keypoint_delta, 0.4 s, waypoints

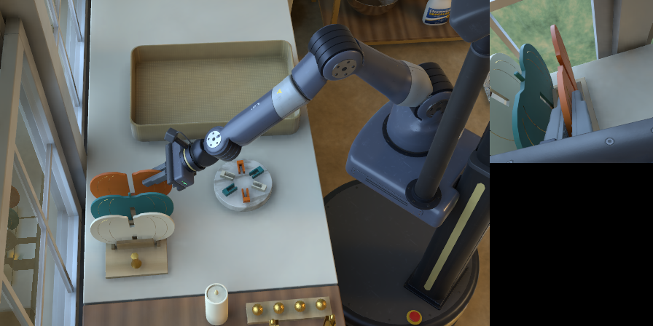R -202 1543 981, -81 58 -8, -10 0 100, 6. Base. Camera 1673, 2 83 56, 100 -2 0

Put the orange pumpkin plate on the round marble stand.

R516452525503496484499496472 B500500500
